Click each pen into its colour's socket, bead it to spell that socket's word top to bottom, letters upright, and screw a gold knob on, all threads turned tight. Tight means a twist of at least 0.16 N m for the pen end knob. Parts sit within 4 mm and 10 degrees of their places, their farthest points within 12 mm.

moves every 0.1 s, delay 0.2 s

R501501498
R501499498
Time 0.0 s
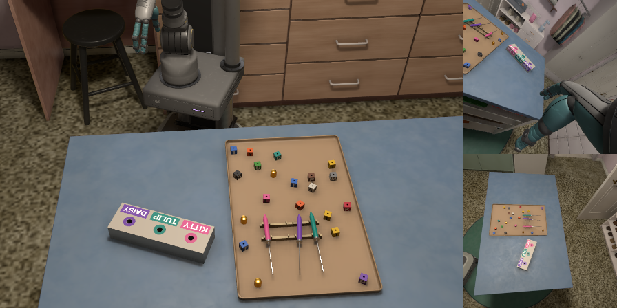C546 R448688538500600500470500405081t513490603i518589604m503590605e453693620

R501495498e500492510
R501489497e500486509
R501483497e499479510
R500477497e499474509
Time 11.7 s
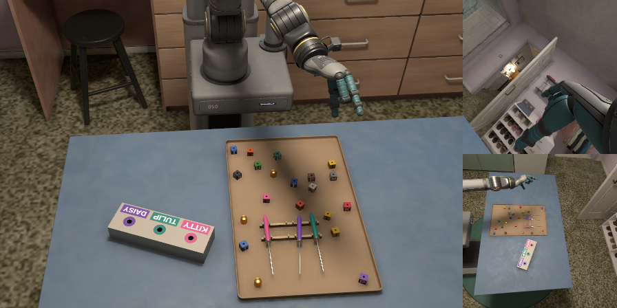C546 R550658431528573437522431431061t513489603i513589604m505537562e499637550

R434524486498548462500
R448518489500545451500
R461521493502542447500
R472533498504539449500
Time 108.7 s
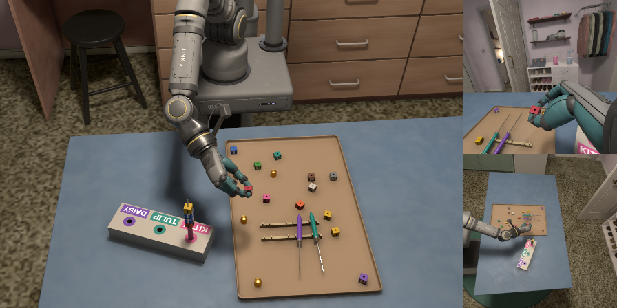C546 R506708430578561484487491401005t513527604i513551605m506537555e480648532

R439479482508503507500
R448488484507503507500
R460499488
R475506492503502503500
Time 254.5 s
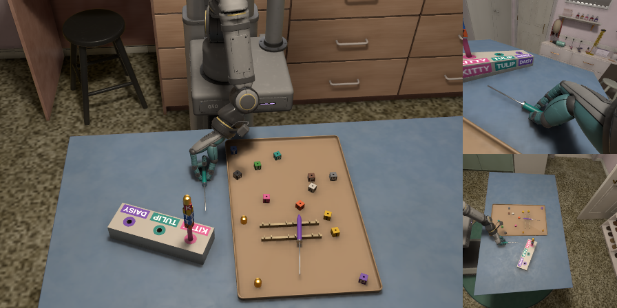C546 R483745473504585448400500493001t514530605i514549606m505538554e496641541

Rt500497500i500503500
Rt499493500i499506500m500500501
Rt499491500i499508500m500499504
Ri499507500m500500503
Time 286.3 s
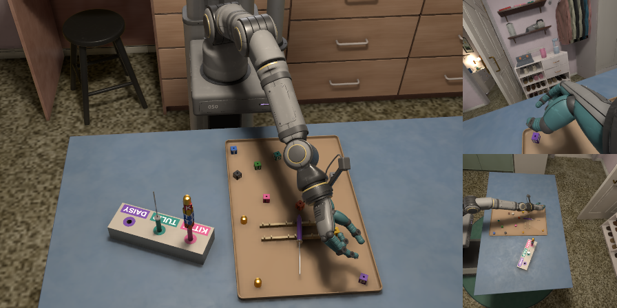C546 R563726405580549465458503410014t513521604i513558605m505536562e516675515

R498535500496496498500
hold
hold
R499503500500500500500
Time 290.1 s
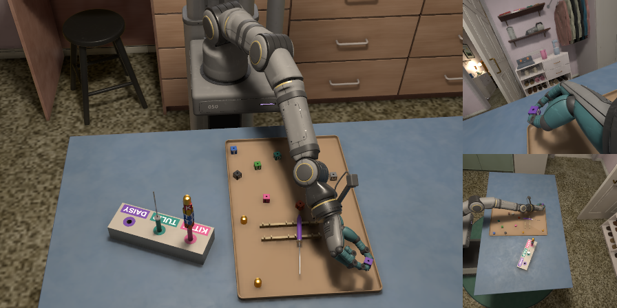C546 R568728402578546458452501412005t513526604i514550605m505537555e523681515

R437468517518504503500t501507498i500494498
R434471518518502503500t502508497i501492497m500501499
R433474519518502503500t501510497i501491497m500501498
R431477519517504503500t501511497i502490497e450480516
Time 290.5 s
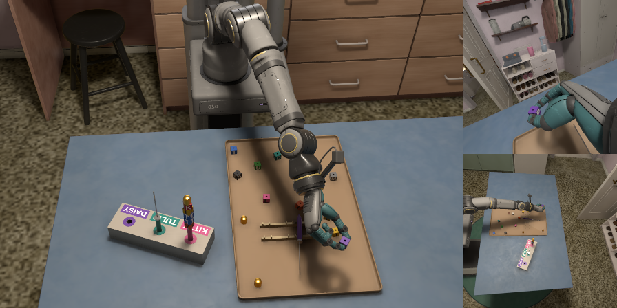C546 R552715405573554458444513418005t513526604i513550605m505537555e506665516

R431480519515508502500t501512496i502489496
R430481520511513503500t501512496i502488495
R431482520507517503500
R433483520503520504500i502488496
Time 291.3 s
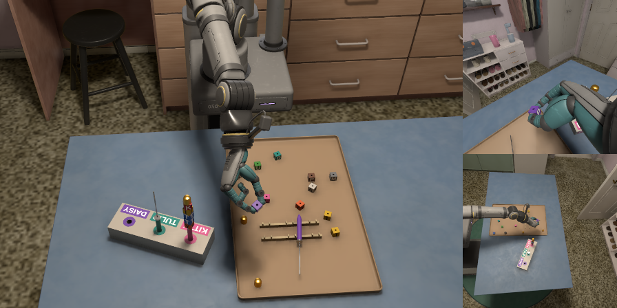C546 R510701416559568456425526439005t514527604i514550605m505538553e484650529

R458490513492524505500
R462490512491524506500
R464491512490523506500
R465491511490523506500
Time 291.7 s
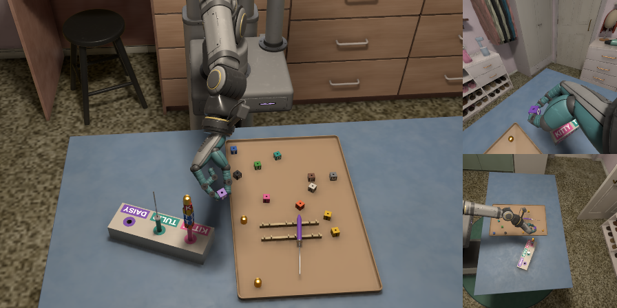C546 R493697420541567439410518460005t514527604i514550605m505538553e489644536

R466492511489523505500
R466492510489524505500
R466493510490524505500t501510497i501489496
R466493510490524506500t501506499i501493498
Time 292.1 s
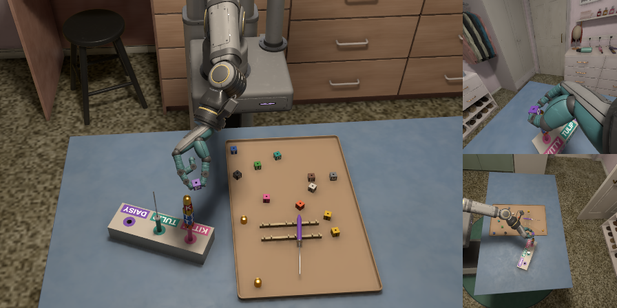C546 R481694423520562424402509482005t514527604i514550605m505538553e493642539

R466494510490523506500t500505499i500494498
R469503509490522506500i500495499
R472516508491521505500m500500501
R479528506493517503500
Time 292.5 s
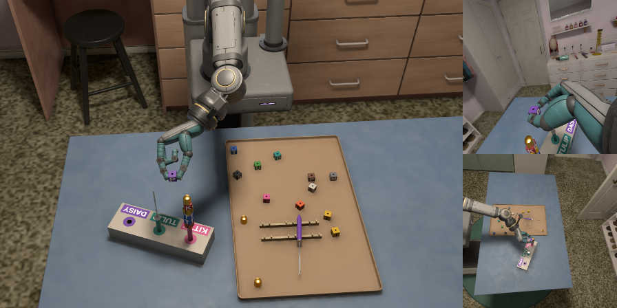C546 R470691426496554416400503507005t514526604i513550605m505538553e495642538

R487533503496512502500t501505499
R493528502498507501500
R498519501
hold
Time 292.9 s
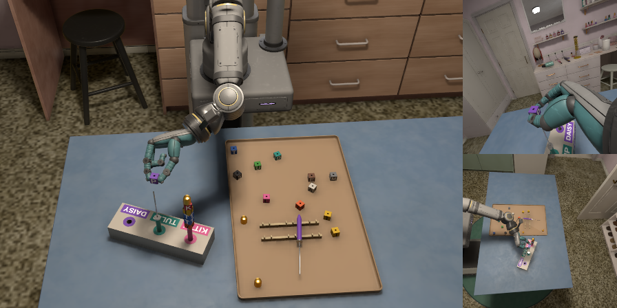C546 R462697428477546414404500526005t513526604i513551606m505538554e496646533

R500504500
hold
hold
R499502499501500501500
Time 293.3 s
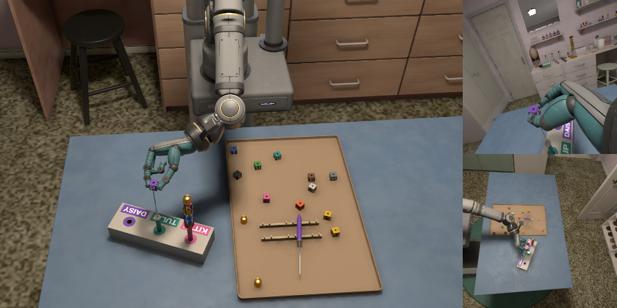C546 R461701428474545415404500529006t514526604i513550606m505538554e497648531

R498503499502500502500
R498504498502500503500
R498505498502500503500
R498507498
R498510499501500502500
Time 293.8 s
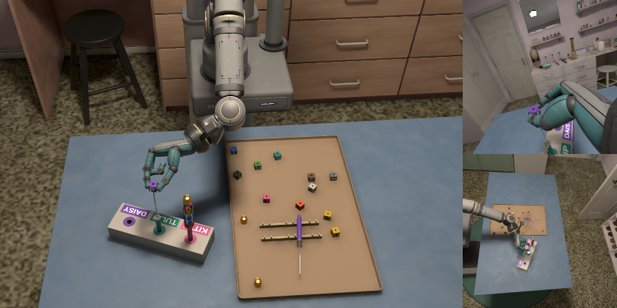C546 R461702428473546415404498529006t514526604i513550606m505538554e497648530

R499514499
R500518500e505505495
R500525500
R500532500t499505499i501494498m500500501
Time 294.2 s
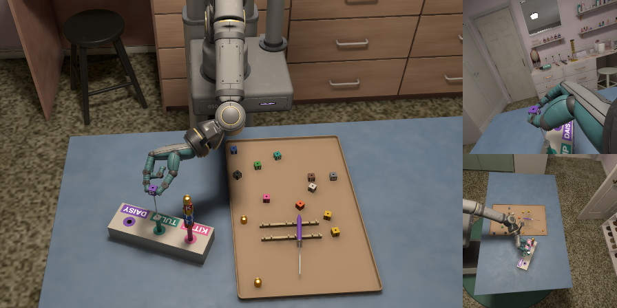C546 R461705427472546416404495529006t514526604i513550606m505538554e497649529

R499539500
R499542500
R500538500
R500532500
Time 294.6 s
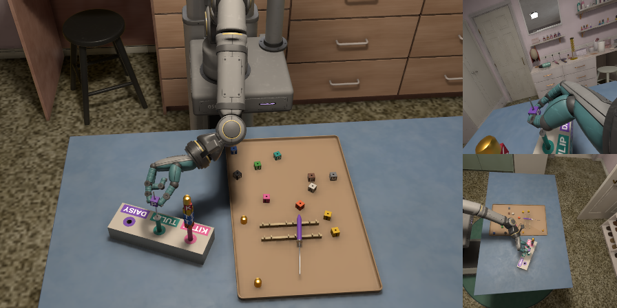C546 R461714427472546416405495529006t513526605i513550605m505538554e499653525

R500521500
hold
hold
hold
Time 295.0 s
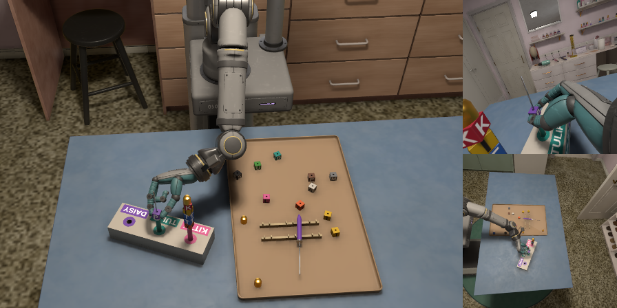C546 R461724427472546416405495529006t513526605i513550605m505538555e500658521

hold
Rt500503499i500498499
Rt499500500i500499500
Rt500499500i500501500
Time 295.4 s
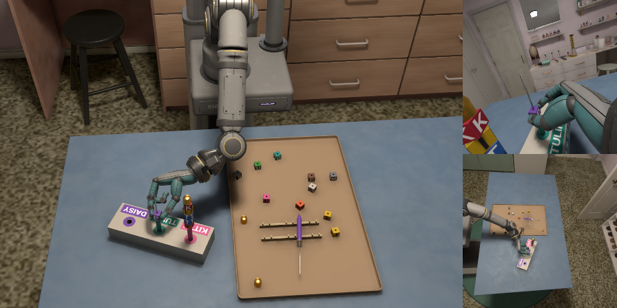C546 R461724427472546416404495529006t513526605i513550605m505538555e500658521

Rt500498500i500501500
Rt500497500i500502500
Rt500497500i500503500
Rt500496500i500506500m500499502
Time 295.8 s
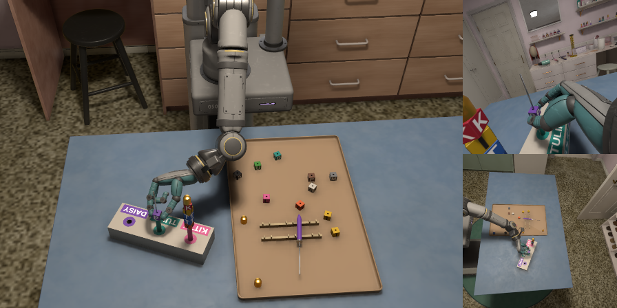C546 R461724427472546416404495529008t513524605i513552606m505538555e500658521

Rt500498500m500499504
Rm500501503
Rm500501503
Rm500500502
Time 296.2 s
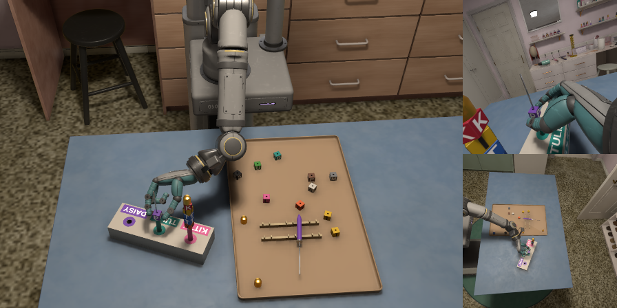C546 R461724427472546416404495529014t512521605i513557606m505537557e500658521

Rm500500502
R502500504m500500502
R508496512501500500500t500501500
R520494518502498499500
R537493521503495499500m500499501
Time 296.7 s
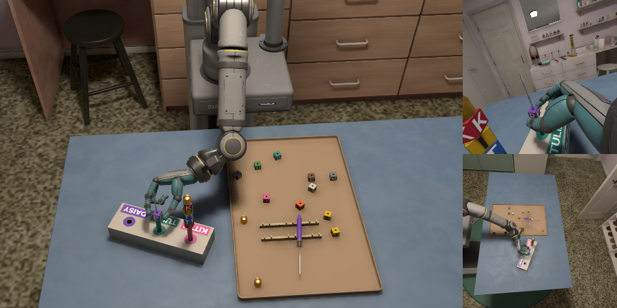C546 R461724428472546416404495529015t512520605i513558606m505537561e500658521

R552498518504492499500
R564503512506490499500
R570507507506489499500m500500501
R573509503507489498500
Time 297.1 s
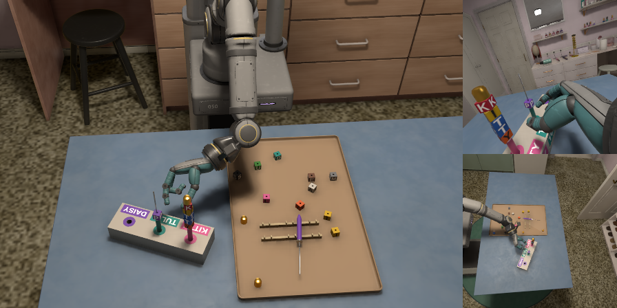C546 R473722434477549416403495524014t512521605i513558606m505537562e502653526

R574509502507489498500
R573510501507489498500
R573510501507488499500
R574510501507488499500
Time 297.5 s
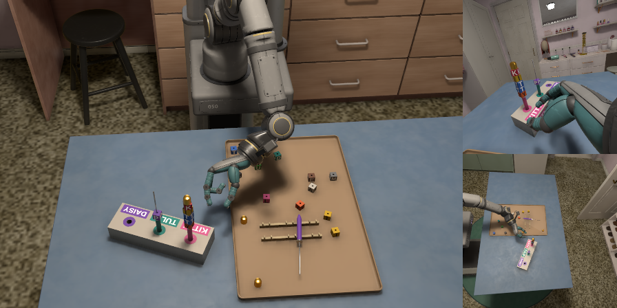C546 R496724436488556418401495512014t512521605i513558606m505537562e507652528

R574510501507488498500
R573510502507488498500
R573510501507488498500
R573510502507488498500
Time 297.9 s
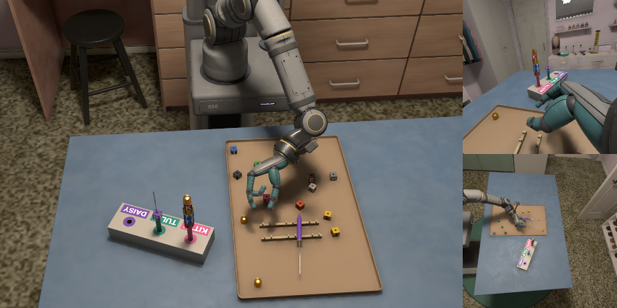C546 R520727436499562422400496498014t512521605i513558606m505537563e513654527

R571511501506488498500
R568514501506489498500
R557517501505490499500
R541521501504493499500
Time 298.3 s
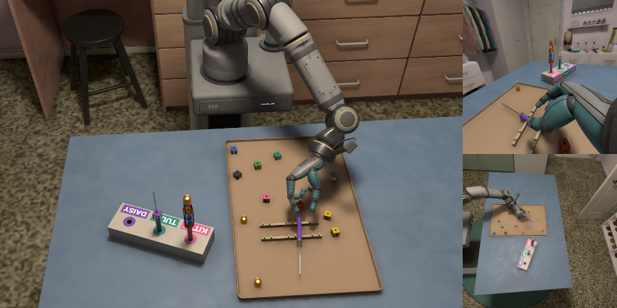C546 R546731437511568428401498484014t512521605i513558606m505537563e521661525

R525519500
hold
hold
hold
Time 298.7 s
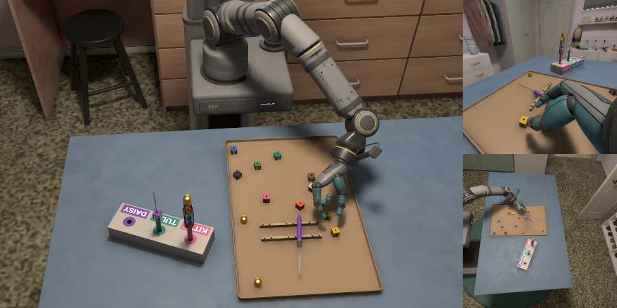C546 R557736438515571431402500478014t512521605i513558606m505537563e525666524

hold
R499501500
R499502499
R500504495
R501508490500499500500
R502513486
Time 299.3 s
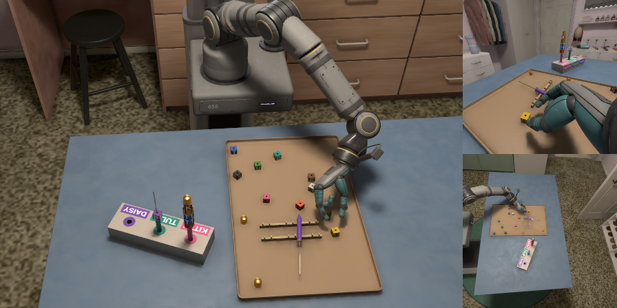C546 R558737438516571431402500478014t512521605i513558606m505537563e526667524

R502516485
R502518488
R501517493
R500512496
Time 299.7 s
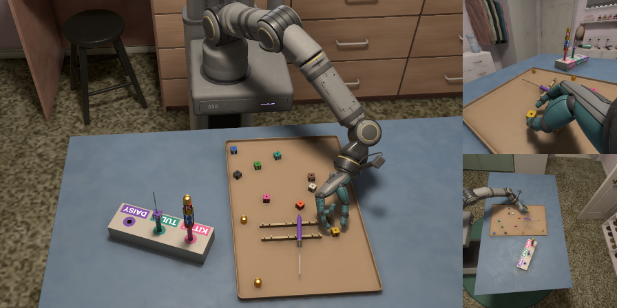C546 R559741434516571431403500477014t512521605i513558606m505537563e527672522

hold
hold
hold
Rt500503500i499496500
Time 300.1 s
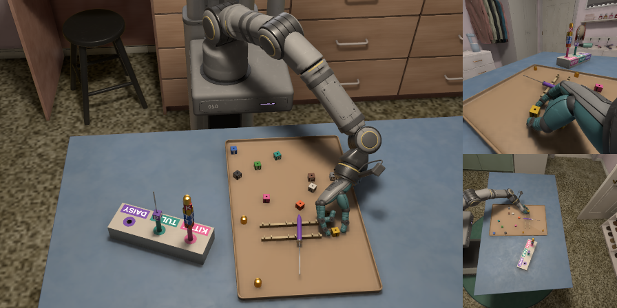C546 R559744432516571431403500477014t512521605i513558606m505537563e528676520

Rt500506500i500494500
Ri500494500
Rt500505500i501493500
Rt500505500i501493500
Rt500504499i501496499
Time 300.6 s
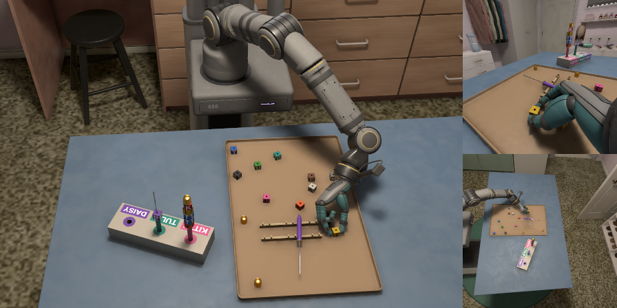C546 R559744432516571431403500477006t513526605i513553606m505537563e528676520

Rt500509497i501491496m500500498
Rt501513495i502488495m500500497
Rt501508497i501493497
Rt501506498i501495498m500500497
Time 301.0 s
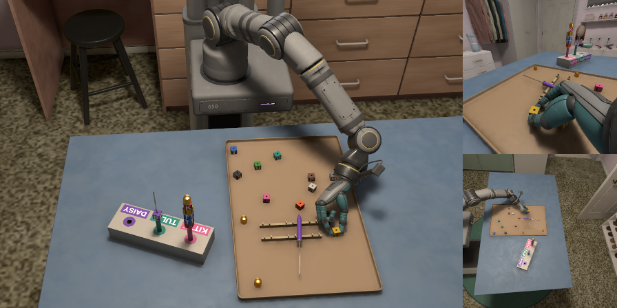C546 R559744432516571431403500477004t513527605i513550606m505537562e528676520

R499499500t500506498
R499491500m500500497
R499480500500501500500
R496464500500503500500
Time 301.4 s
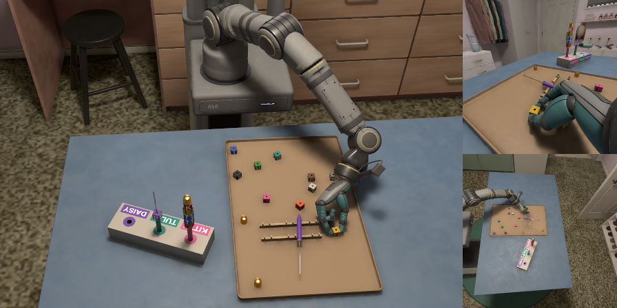C546 R559744432516571431403500477005t513527604i513551605m505537558e528676520

R490451500500504500500t501506499m500500498
R474449499500506500500
R458453499500507500500
R444461498500508500500
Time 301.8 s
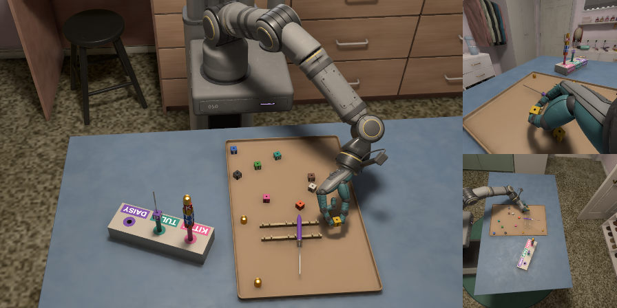C546 R557733432514571431402500480005t513527604i513551605m506537556e527671522

R436468498500509500500
R432472498500510500500
R430475497500510500500
R430475497500510500500
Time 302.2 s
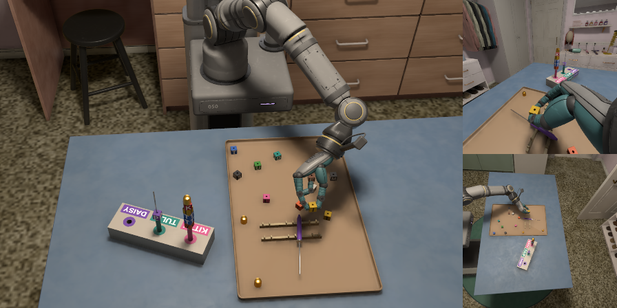C546 R541720432508570430401500488005t513527605i513551605m506537555e518660525

R429476498501510500500
R430476498501509500500
R430476498500509500500
R430475498500510500500
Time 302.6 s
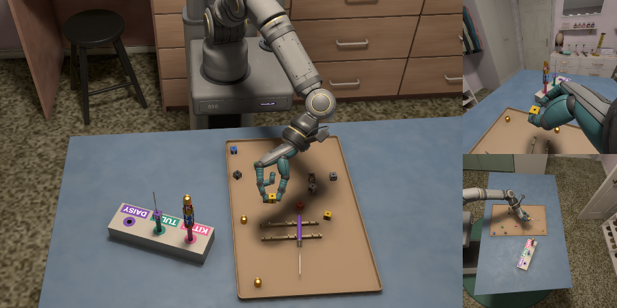C546 R518712430501571429400500499005t513527605i513551605m506537555e509652528

R430475498500510500500
R430475498500510500500
R430475497500510501500
R430476497500510500500
